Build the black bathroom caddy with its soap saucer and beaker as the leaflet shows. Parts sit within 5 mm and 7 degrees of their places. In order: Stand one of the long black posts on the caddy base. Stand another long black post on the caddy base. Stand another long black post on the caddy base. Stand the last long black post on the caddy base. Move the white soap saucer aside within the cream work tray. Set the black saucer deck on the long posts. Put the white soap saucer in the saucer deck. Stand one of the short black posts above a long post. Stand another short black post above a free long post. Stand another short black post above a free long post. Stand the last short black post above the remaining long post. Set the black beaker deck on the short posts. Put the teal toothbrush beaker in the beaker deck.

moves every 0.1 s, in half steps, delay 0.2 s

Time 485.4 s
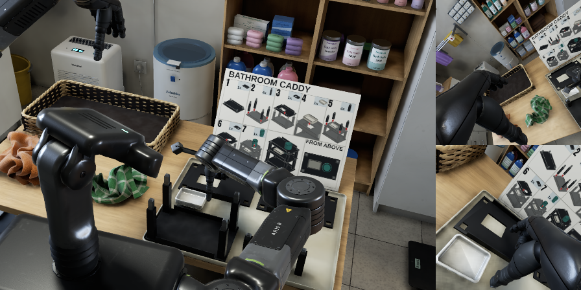C536 R515734519500600500530500595065t515492624i515601625m507543574r490540567l479539560e553669432 L451616497500600500476500403096t515512623i521394624m504394625r487393622l472396602e386616452

hold
hold
R502500499t500505500i500496500
R502506499t500511500i500490500
R499510498t500511500i500489500
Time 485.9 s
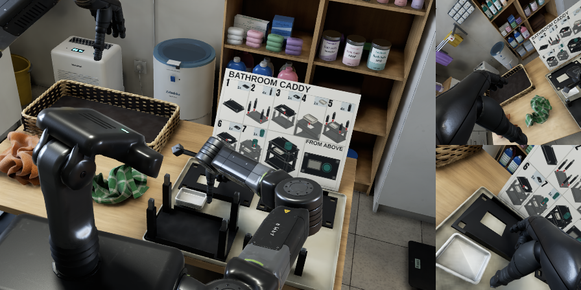C536 R515735519500600500530500595063t515494625i515599626m507543574r490540567l479539560e553669432 L451616497500600500476500403096t515512623i521394624m504394625r487393622l472396602e386616452

R499512498t500510500i500490500
R500512497503500500500t500511500i500489500
R500512497t500511500i500489500
R500510497t500510500i500489500
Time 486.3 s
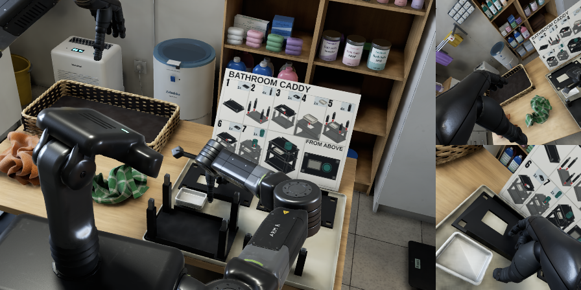C536 R515737519500600500530500595041t515508625i515585626m507543574r490540567l479539560e552671432 L451616497500600500476500403096t515512623i521394624m504394625r487393622l472396602e386616452

R502510499t500509500i500488500
R502508499t500509500i500487500
R499506498t500509500i500494500
Rt500510500i500494500
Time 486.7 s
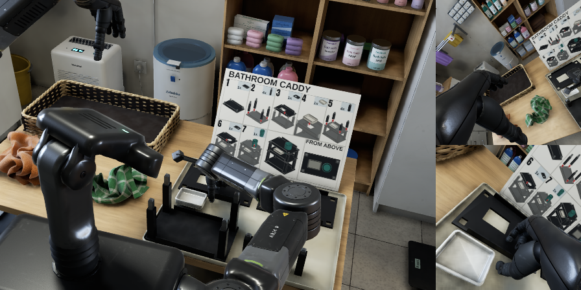C536 R515740519500600501530499595021t515520625i515569626m507543574r490540567l479539560e552672432 L451616497500600500476500403096t515512623i521394624m504394625r487393622l472396602e386616452

Rt500504499i500493499r500500499l500500499
Rt500501500i500497500l500501500
Rt500501499i500498499l500501500
Rt500508498i501494498m500500499r500500499l500500499
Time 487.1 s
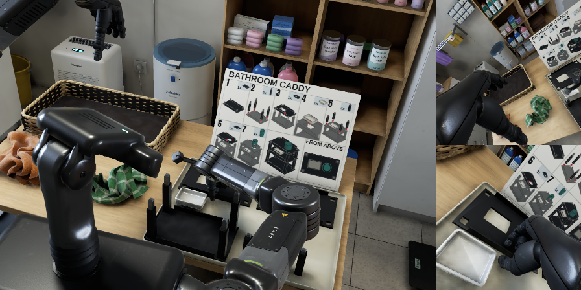C536 R515740519500600501530499595010t515528624i515562625m507543574r490540566l479539559e552673432 L451616497500600500476500403096t515512623i521394624m504394625r487393622l472396602e386616452

Rt500504500i501495500m499500500r500500501l500499500
Rt500502501i500498501
Rt500501501i500499501m500500501
Rt500504500i500496500
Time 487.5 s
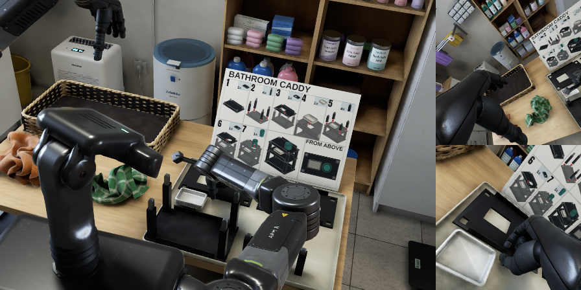C536 R515740519500600501530499595004t515532624i516558625m506543574r490540566l478539559e552673432 L451616497500600500476500403096t515512623i521394624m504394625r487393622l472396602e386616452

Rt500505500i501495500r500500499
Rt500505500i501495500
Rt500504500i501496500
R500498497t500505500i500499500
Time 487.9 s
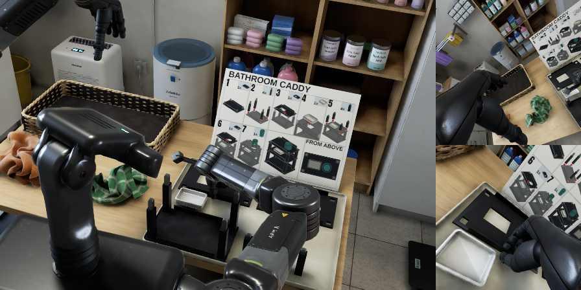C536 R515740519500600501530499595000t515537624i517554626m506543574r490540566l478539559e552673432 L451616497500600500476500403096t515512623i521394624m504394625r487393622l472396602e386616452

Rt500504499i500495498
Rt501513495i502485494m500500498r500500498l501501498
Rt502522490i504477489m500500497r500500497
Rt503526488i505477488m500500497r500500497l501501497
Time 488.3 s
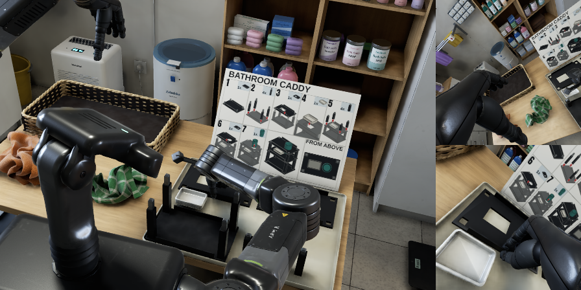C536 R515740519500600501530499595000t515538625i517551625m506543574r490540565l478539559e552673432 L451616497500600500476500403096t515512623i521394624m504394625r487393622l472396602e386616452

Rm500500497r500500497
Rm500500497r500500497l501500498
R499494496t503524489m500500497r500500497l500500498
R498494491
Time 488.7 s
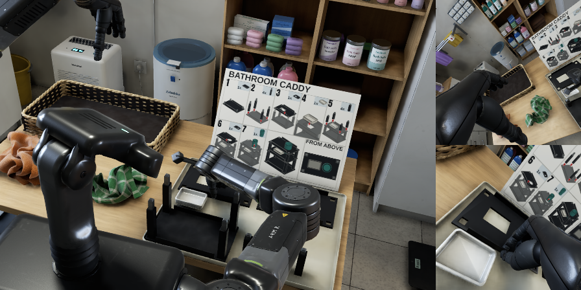C536 R515741519500600501530499595000t515539624i517551625m506543570r490540562l479540556e552673432 L451616497500600500476500403096t515512623i521394624m504394625r487393622l472396602e386616452

R496494488i505476488m500500497r500501497l500500498
R496496488
R498496491m500500497r500501498l500501498
hold
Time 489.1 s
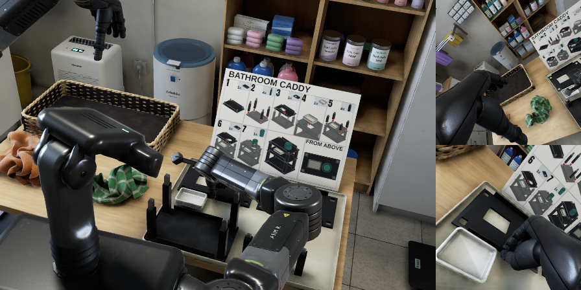C536 R515740518500600501530499595000t515540624i517551625m507544567r490541559l479540553e553673431 L451616497500600500476500403096t515512623i521394624m504394625r487393622l472396602e386616452

R500496497m500501498r500501498
hold
Rm500501498r500501499l500501499
Rt501512496i502487495m500500499
R500494497t500501500i500499500m500499501r500499501l500500501
Rt500499500i500501500r500499501l500499501
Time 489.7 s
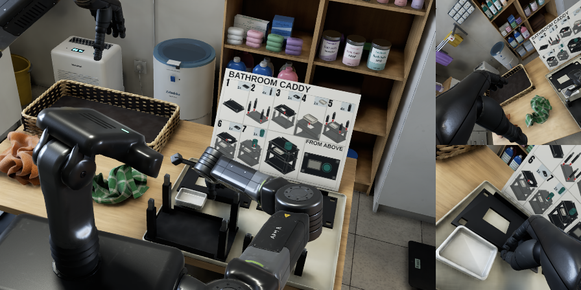C536 R515740517500600501530499595000t515539624i517552625m507545563r490542556l478542551e553673431 L451616497500600500476500403096t515512623i521394624m504394625r487393622l472396602e386616452

R500492497t500499500i500501500
Rt500498499i500502499
R499494498i499504500
R499484498t501495499i499511499m500500504r500500502l501499502
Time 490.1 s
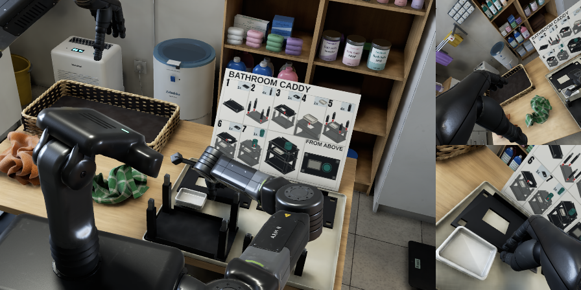C536 R515740517500600501530499595000t515536624i517552626m507544564r490541557l478541552e554672431 L451616497500600500476500403096t515512623i521394624m504394625r487393622l472396602e386616452

R500468497t500494500i498513498m500500506r500501504l501498503e503480500
R503458510t500497501i499508499m500500506r500499505l501499505e495474506
R508454534498500501500t500501501i500502500m500500505r500499503
R512464554r500500502l500500503
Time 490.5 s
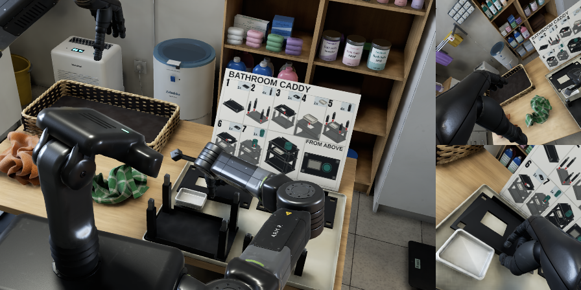C536 R515734518500600501530499595007t515531624i515563624m507543570r490541561l479539555e554669431 L451616497500600500476500403096t515512623i521394624m504394625r487393622l472396602e386616452

R513480569i500498500m500500502r500500502
R511504557m500500502l500500502
R507518535r500500502
R504518515r500500502
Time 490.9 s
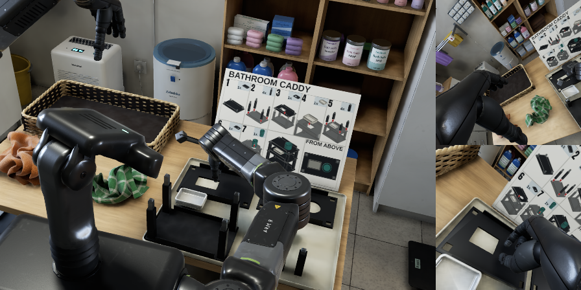C536 R517731530499600499530501595004t515533624i515561625m507543573r490540564l478539559e544669436 L451616497500600500476500403096t515512623i521394624m504394625r487393622l472396602e386616452

R502510503
hold
R500498497
hold
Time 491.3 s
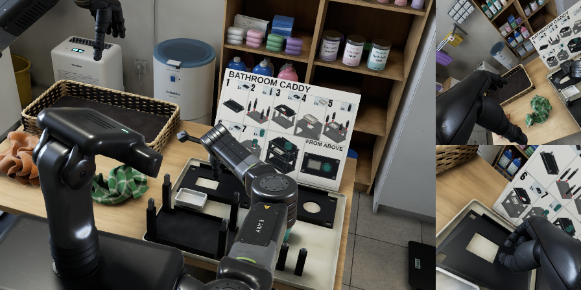C536 R518733533499600500530500595004t515533624i515561625m507543574r490540566l478539560e541671437 L451616497500600500476500403096t515512623i521394624m504394625r487393622l472396602e386616452

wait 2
Rt500498501i500504501m499500501
Rt499482502i499522501m499504511r499499505l501500501
Rt499457498i500545495m497527534r498509529l501498514
Rt500442486i501556484m497564537r496543547l497520540
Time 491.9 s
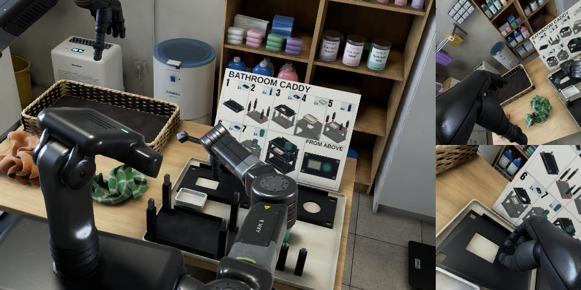C536 R517734533500600500530500595013t515528626i515568626m506544578r490540567l479539560e541671437 L451616497500600500476500403096t515512623i521394624m504394625r487393622l472396602e386616452

Rt499452482i503543482m497577519r497578535l492562538
Rt498472483i506524487m501554500r499578507l489584507
Rt500489491i505510494m501524494l491562484
Rt501496496m501510496r501519491l500523485
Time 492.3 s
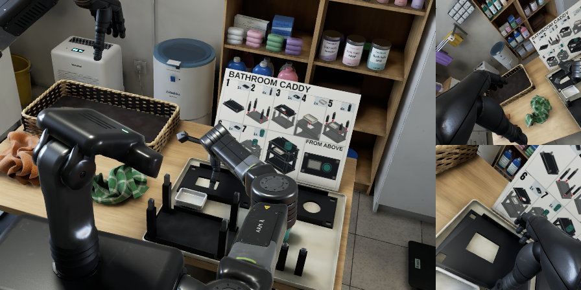C536 R517734533500600500530500595096t514467610i518626609m503620613r487612614l471597603e541671437 L451616497500600500476500403096t515512623i521394624m504394625r487393622l472396602e386616452

Ri501501499m500506497l501507492
R499508496499498498500t501502502i500498502m500501500r500498502l502500499
R500524493499496498500t500505503i500495503m500497501r500496503l501500500
R500538493t500502501i500497502m500498502r500497502l501500500
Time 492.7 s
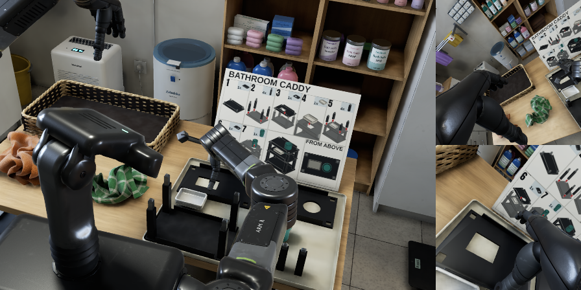C536 R517734533500600500530500595096t515464607i521629608m504630609r487630606l470623586e541672437 L451616497500600500476500403096t515512623i521394624m504394625r487393622l472396602e386616452

R501542494t500502501i500497501m501500500r500499501l500500501
R500530497t500508505i500495503m500498501
R500514497t500500501i500501500m500501500
Rt500504503i500498502m500498502
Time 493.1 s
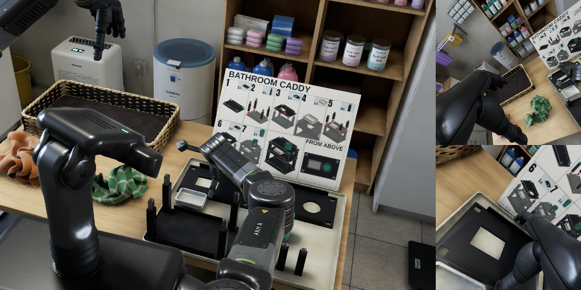C536 R517741532500600499528501596096t515468609i521625610m504628610r487627608l470622587e540675437 L451616497500600500476500403096t515512623i521394624m504394625r487393622l472396602e386616452

Rt500497499i500502500m500499502
Rt500502501i500498501m500499500
Rt500499500i500498502m500498502r500497502l501498502
Rt500505504i500492506m500492506r500491507l502493507
Rt500509506i500489508m500489509r500488509l502490509
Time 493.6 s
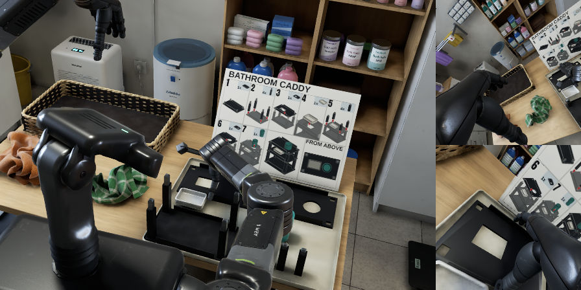C536 R517742532500600499528501596096t515470612i521624612m504626612r487627608l470622587e540676437 L451616497500600500476500403096t515512623i521394624m504394625r487393622l472396602e386616452

Rt500509506i500490507m500488508r500488508l501490509
Rt500501502i500497501m500494504r500495503l500495504
R499502496500500500500t500507503i500492502m500499498r500498501
Rt500522508i500487504m500497498r500497501
